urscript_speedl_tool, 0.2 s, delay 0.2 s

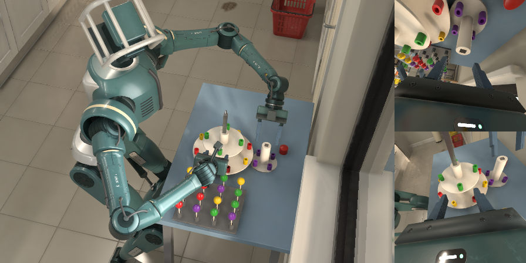R 95 1435 1257, 24 50 83, 96 0 -28, 61. L 285 1442 1345, -16 78 -61, 97 0 -25, 61. Base. Camera 1577, 1 72 69, 100 -2 0

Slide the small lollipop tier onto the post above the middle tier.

speedl(in_tool([0.000, 0.000, 0.000, 0.00, 0.00, 0.00]), a=5) # right
rq_move(113) # right
speedl(in_tool([0.016, 0.000, 0.019, 0.00, 0.00, 0.00]), a=5) # left
rq_move(113) # left
set_base([0.000, 0.000, 0.00])
